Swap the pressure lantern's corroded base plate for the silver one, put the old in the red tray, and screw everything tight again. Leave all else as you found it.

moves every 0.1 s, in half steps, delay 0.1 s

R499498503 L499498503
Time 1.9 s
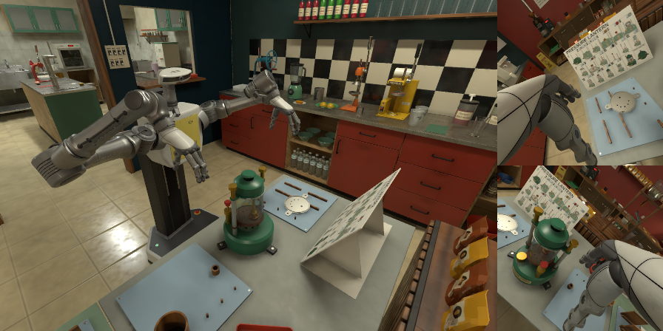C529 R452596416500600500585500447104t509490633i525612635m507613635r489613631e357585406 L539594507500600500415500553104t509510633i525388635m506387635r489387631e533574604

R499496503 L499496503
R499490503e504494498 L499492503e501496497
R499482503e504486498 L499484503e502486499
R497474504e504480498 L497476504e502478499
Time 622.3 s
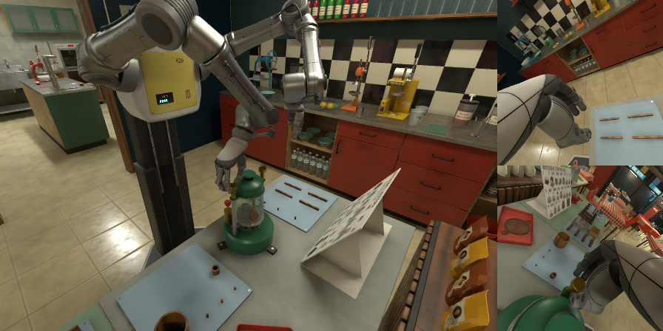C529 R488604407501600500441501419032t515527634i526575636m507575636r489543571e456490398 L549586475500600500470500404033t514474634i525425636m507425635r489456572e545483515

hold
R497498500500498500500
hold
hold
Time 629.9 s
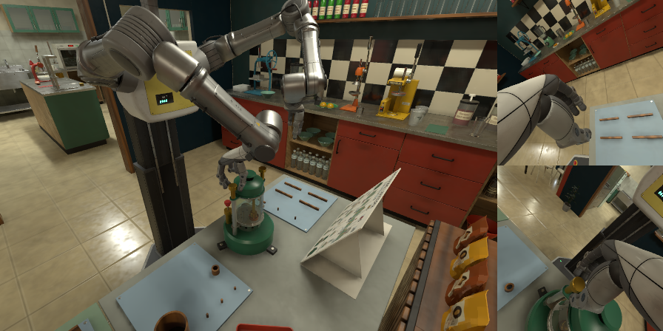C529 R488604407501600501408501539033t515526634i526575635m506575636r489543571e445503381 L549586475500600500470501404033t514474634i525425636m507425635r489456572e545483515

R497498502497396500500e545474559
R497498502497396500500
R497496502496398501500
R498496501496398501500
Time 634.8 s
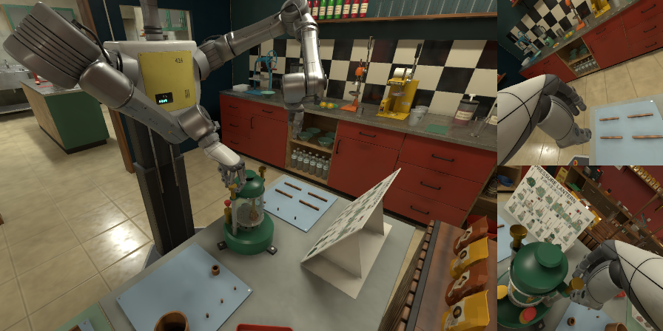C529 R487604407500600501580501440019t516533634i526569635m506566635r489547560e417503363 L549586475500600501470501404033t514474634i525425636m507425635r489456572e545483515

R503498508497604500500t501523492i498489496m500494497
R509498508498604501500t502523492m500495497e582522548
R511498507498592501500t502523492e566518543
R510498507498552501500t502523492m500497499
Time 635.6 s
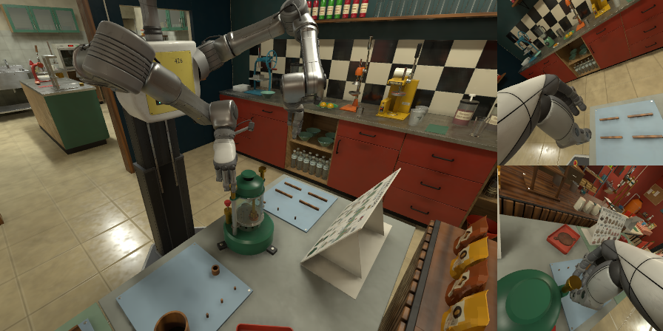C529 R485604407500600500500500400015t516533634i526569635m506560632r489547560e438509374 L548586475500600501470501404033t514474634i525425636m507425635r489456572e545483515

Rt502522493
R501500502500500500500t502522492
Rt502522492
Rt502522493
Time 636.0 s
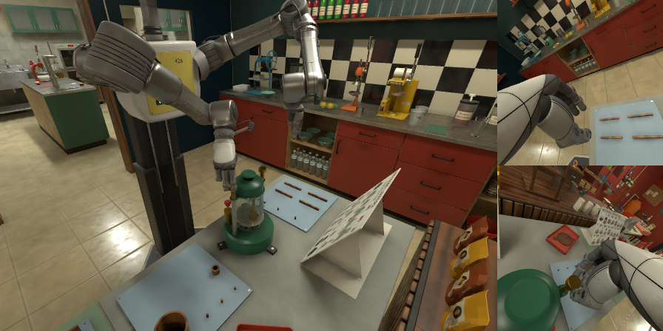C529 R485604407500600499500499400014t516534634i526570635m506558632r489547560e438509374 L548586475500600500470501404033t514474634i525425636m507425635r489456572e545483515

R504498502t502521493
Rt502521493
R497500500500500500500t502521493m500499500
Rt502521493
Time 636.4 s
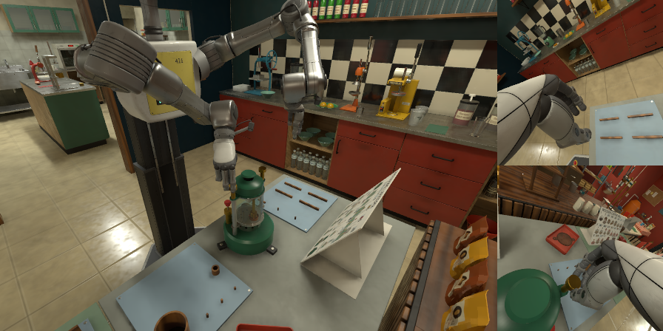C529 R485604407500600499500499400013t516535634i526570635m506558631r489547560e439509374 L549586475500600500470500404033t514474634i525425636m507425635r489456572e545483515

Rt502520493
Rt502520493
R497498500t502519493
Rt502519493
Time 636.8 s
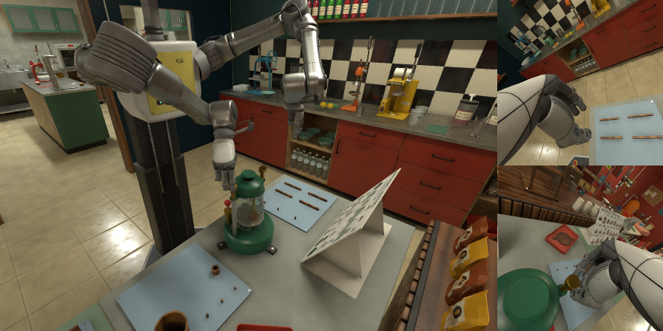C529 R484604407499600499500499400012t516535634i526570635m506557631r489547560e438509374 L549586475500600500470500404033t514474634i525425636m507425635r489456572e545483515

Rt502520493i497486496m500498499
Rt501519493
Rt501519494
Rt501519493m500499500
Rt501512496i499492498
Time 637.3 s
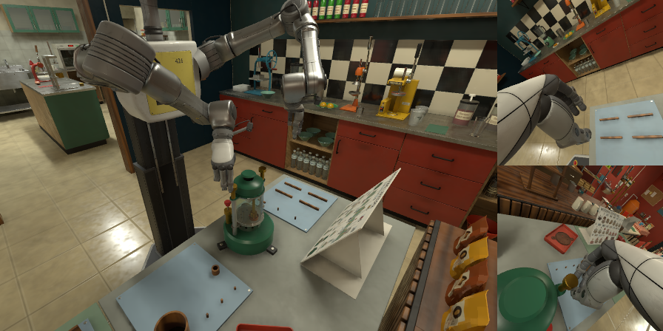C529 R483604407499600499499499400008t516537633i525568635m506555631r489547560e438509374 L548586475500600500470500404033t514474634i525425636m507425635r489456572e545483515

Rt500503499i500498499
Rt500499500i500501500m500501500
Rm500502500
Rt500500499i500501500
R502500503t500500499i500501500m500502500
Rt500498499i500504500m500504500
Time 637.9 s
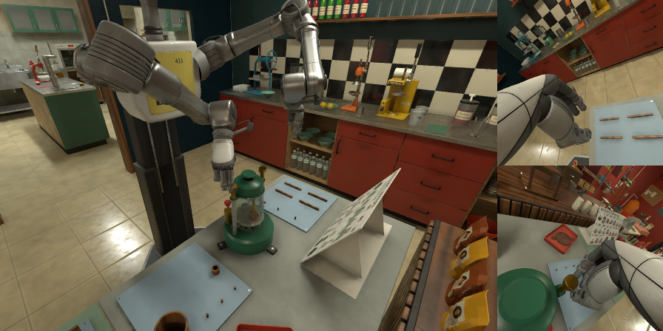C529 R484604407499600499500499400013t516534633i525569635m506557631r489547560e438509374 L549586475500600500470501404033t514474634i525425636m507425635r489456572e545483515

Rt499493500i500507500m500512502r500498504
Rt499492500m500514503r500497507
R498498501500500500500t499494501i501503500m500512503r500497507
R501498502500498500500t500498501m500507502r500499506
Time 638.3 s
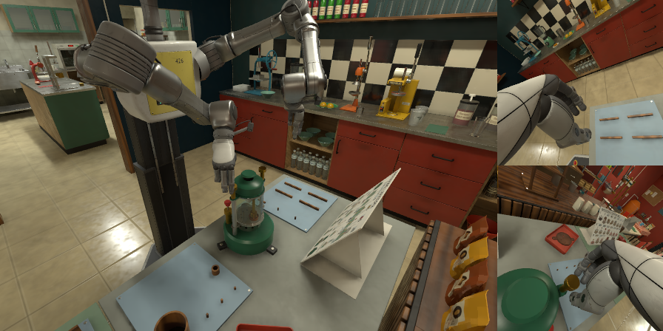C529 R484604407499600499500499400029t515527633i525576635m506569633r489544565e438509374 L549586475500600500470500404033t514474634i525425636m507425635r489456572e545483515

R512498503502488496500i501498500m500503502r500499504
R517498502502476496500m500502501r500500503
R508498501500456500500
R500498500500440500500r500500501e467490480
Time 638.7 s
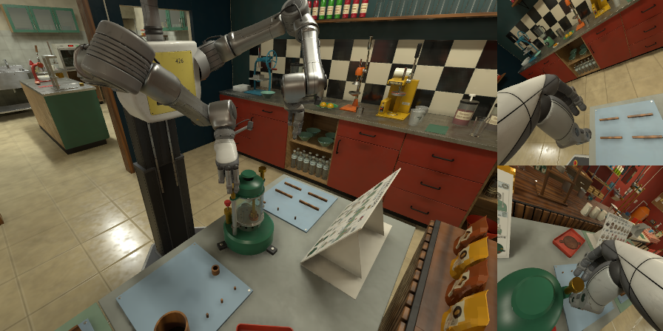C529 R487604407500600500519500402032t515527634i526574635m506574635r489544571e436508373 L549586475500600500470500404033t514474634i525425636m507425635r489456572e545483515

R496498501500434497500
R494498502500430497500e448486469
R494498499500428500500
R496500498500436500500
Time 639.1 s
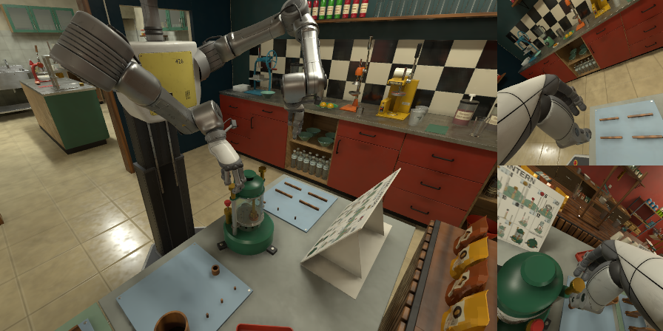C529 R487604407500600499560499420032t515527634i526574635m506575635r489543571e429506368 L549586475500600500470500404033t514474634i525425636m507425635r489456572e545483515

R496500501502464499500
hold
R498498501
hold
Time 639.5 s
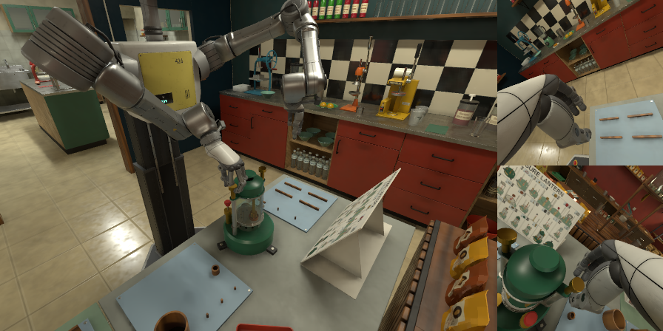C529 R487604407500600500577499436032t515527634i526574635m506575635r489543571e422505365 L548586475500600501470501404033t514474634i525425636m507425635r489456572e545483515

hold
hold
R498500501
R500500503
hold
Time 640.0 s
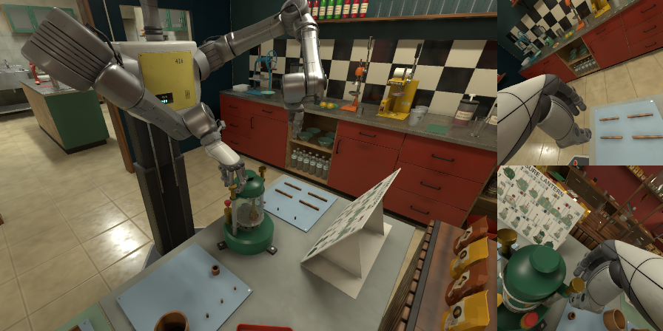C529 R487604407501600500577500436032t515527634i526574635m506575635r489543571e422505364 L548586475500600500470501404033t514474634i525425636m507425635r489456572e545483515

hold
hold
Rt501504500i500497500m500496500
Ri500496500
Rt501504500i500496500m500496500
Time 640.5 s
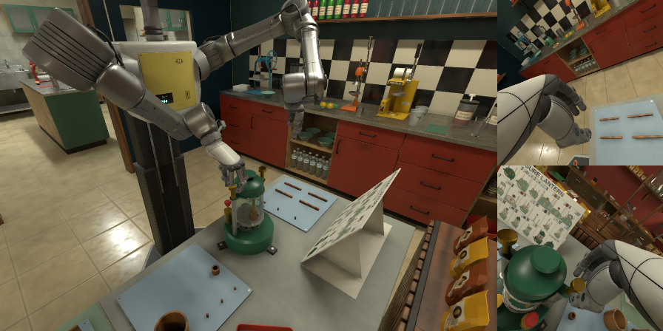C529 R487604407501600500577500436028t515528634i526573635m506573635r489543571e422505365 L549586475500600500470500404033t514474634i525425636m507425635r489456572e545483515

Rt501504500i500496500m500496500
Rt500499500i500496500m500495500
Ri500496500m501500500
Rt500502499i499500500m500499499
R497498502t501512498i499496499m500495498r500500498
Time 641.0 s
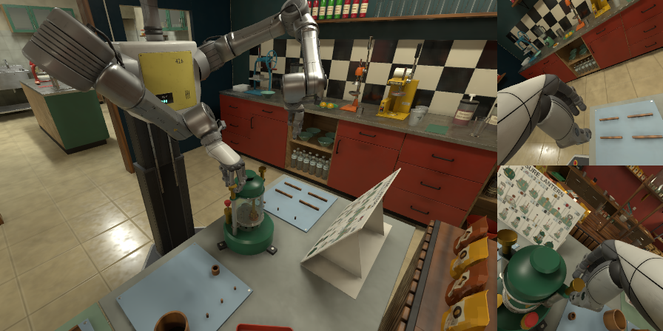C529 R487604407501600500577499436024t515529634i526568635m507570636r489543571e422505365 L549586475500600500470501404033t514474634i525425636m507425635r489456572e545483515

Rt502518496i498493498m499492497r500500497
Rt501516496m500492497r500500497
R498498501500516500500t501515496i499492498m500491497r500500497e516498508
R498498501500538500500t501515496i499491497r500500497
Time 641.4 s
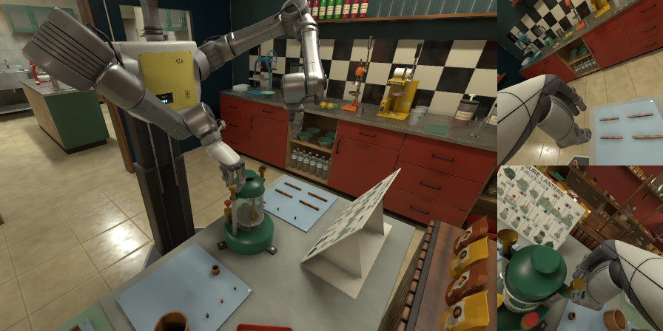C529 R487604407501600500575500434021t516532634i525568635m507570635r489543568e422505365 L548586475500600500470501404033t514474634i525425636m507425635r489456572e545483515

R498498501500560500500t501516495r500500497e551508527
R498498501500578500500t501518494i498491497m499490496r500501497
R498498501500586500500t501521493i498491497m499489496r500501497e561516536
R497498502498588501500t501522493i498491497m499488495r500501497
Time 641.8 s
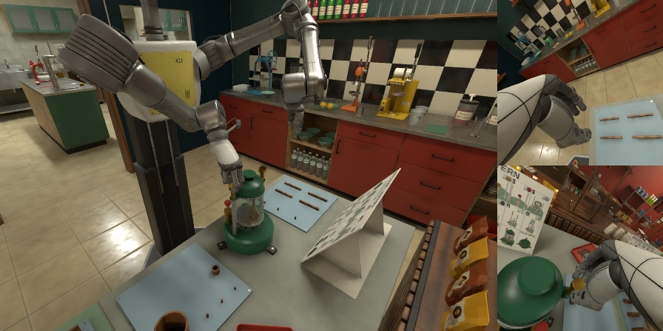C529 R488604407501600501536500407019t516533634i526566635m507570635r489544564e431507369 L549586475500600500470500404033t514474634i525425636m507425635r489456572e545483515

R494498502498564501500t501521493m500486494r500501497
Rt501521494m500484494
R487498500500506503500t500518494m499482493r500501499
Rt500518494i498494498r500502499
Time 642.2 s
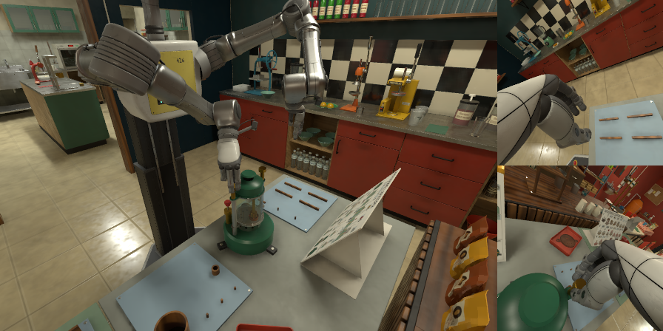C529 R489604408501600500501500400017t516535634i526564634m508572636r489545561e439510374 L549587475500600500470500404033t514474634i525425636m507425635r489456572e545483515

Rt500519494
R496498501500500500500t500519494
Rt500518494
Rt500518494
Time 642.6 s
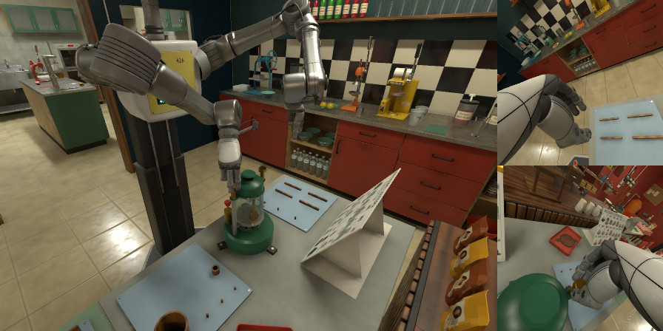C529 R489604408501600500500500400016t516535634i525564634m506572636r489547560e439510375 L549586475500600500470500404033t514474634i525425636m507425635r489456572e545482515

R493498500t499518494
Rt499518493
R497498500t499518493i499495498
Rt499518493
R496498501t499518494
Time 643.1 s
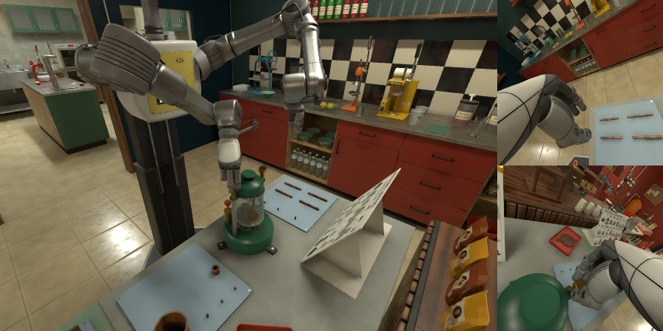C529 R489604407501600500500500400016t516535633i525563634m506571636r489547560e440510375 L549586475500600500470500404033t514474634i525425636m507425635r489456572e545483515

Rt498518494
R497498500t498518494
Rt498518494
Rt498519494i499496499
Rt498519494m500482492
R496498501t498513496i499498499m500487495
R491498502t499504499i500499500m500496499
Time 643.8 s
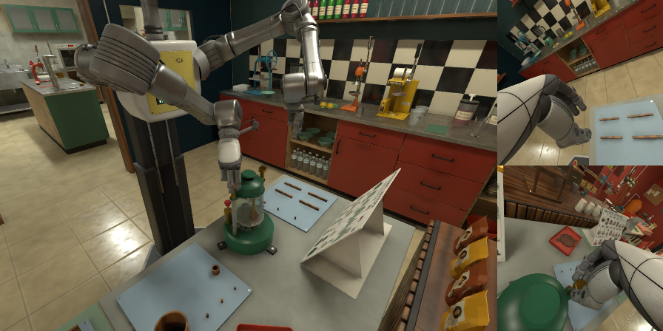C529 R489604407501600500500500400016t516535634i525563634m506571636r489547560e440510375 L549586475500600500470500404033t514474634i525425636m507425635r489456572e545483515

R487498503t500499500i500501500m500501500
hold
Rt500499500
Rt500499500i499500499m500500499
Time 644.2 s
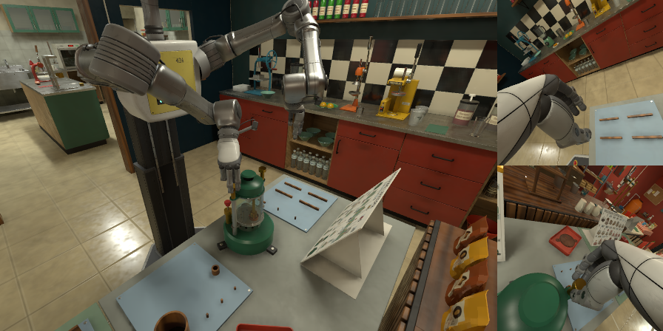C529 R488604408501600500500500400020t516533634i526566635m506573636r489547560e439510374 L549586475500600500470500404033t514474634i525425636m507425635r489456572e545483515

Rt500497500i499501499m500503500
Rt499494500i499506500m500505500r500498504
Rt499494500i499507500m501503500r500499505
Rt499496500i499507500m501500499r500499506
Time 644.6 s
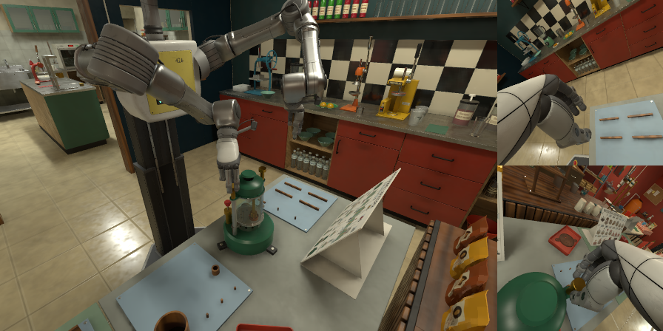C529 R488604408501600500500500400027t515530634i526570635m506576636r489547561e439510374 L549586475500600500470500404033t514474634i525425636m507425635r489456572e545483515

Rt500499500i500503500r500499506
hold
R497498500i501499501m500499500r500498504
hold
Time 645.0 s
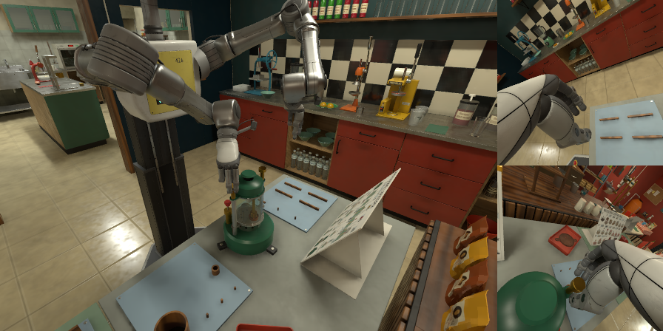C529 R488604408501600500500500400034t515526634i525576635m507576635r489545569e439510374 L549586475500600500470500404033t514474634i525425636m507425635r489456572e545483515

R497492500r500499502
R497476500
R496454501
R493430498500498500500
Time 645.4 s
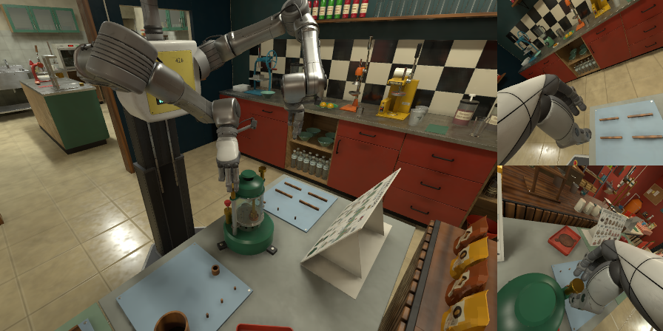C529 R488602407501600500500500400033t515526634i526575636m507575635r489543571e438508374 L549586475500600500470500404033t514474634i525425636m507425635r489456572e545483515

R486424488500494500500
R465448464500482500500e437452470
R445476442498470501500
R435492432500466500500
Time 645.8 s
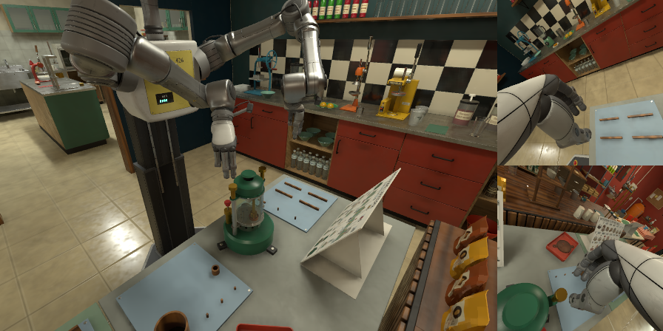C529 R484588404501600500507500400033t515526634i526575636m507575635r489543571e430497370 L549586475500600500470500404033t514474634i525425636m507425635r489456572e545483515

R433496430500466500500
R435498432500466500500e371498458
R437498435500466500500e367496469
R437496435500466500500e360498479
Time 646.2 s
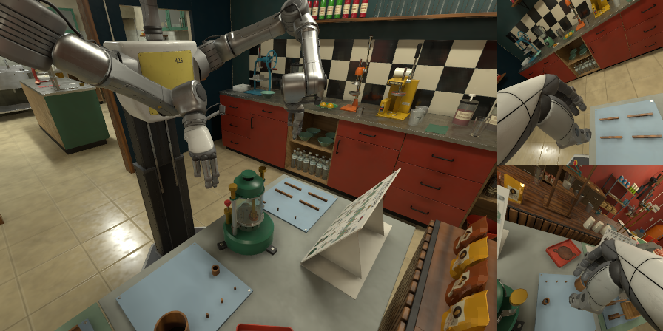C529 R471587388500600500533500406033t515526634i526575636m507575635r489543571e403496360 L548586474500600501470501404033t514474634i525425636m507425635r489456572e545483515

R438496436500468500500e360500489
R441496440500470500500e370500502
R448498446500472500500e385500508
R461498459500480500500e417500511
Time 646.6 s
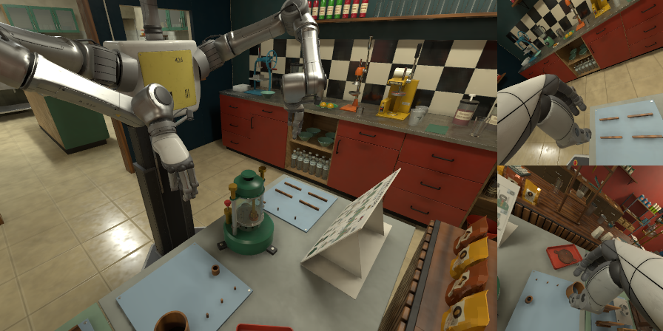C529 R457587374500600500556500417033t515526634i526575636m507575635r489543571e373495357 L548586475500600500470500404033t514474634i525425636m507425635r489456572e545483515

R475496474499488498500e452498509
hold
R500498500
R501500502500500500500
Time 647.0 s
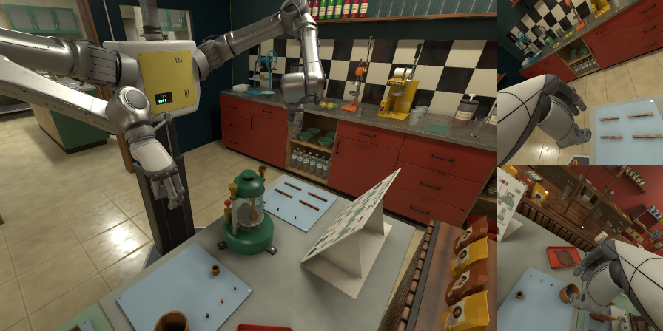C529 R451586368500600499564499424033t515526634i526575636m507575635r489543571e360495359 L548586474500600501470501404033t514474634i525425636m507425635r489456572e545483515

R500498503
hold
hold
hold
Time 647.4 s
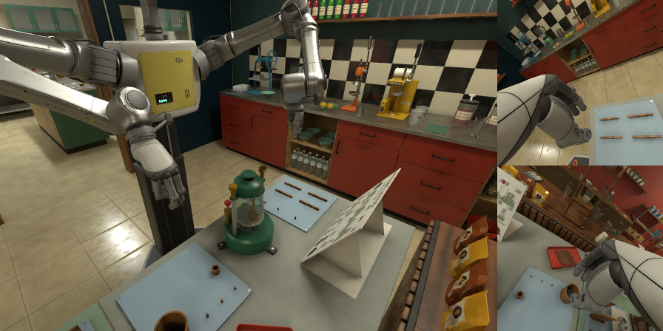C529 R452587367500600500564500424033t515526634i526575636m507575635r489543571e360495359 L548586475500600501470501404033t514474634i525425636m507425635r489456572e545483515

hold
hold
hold
hold
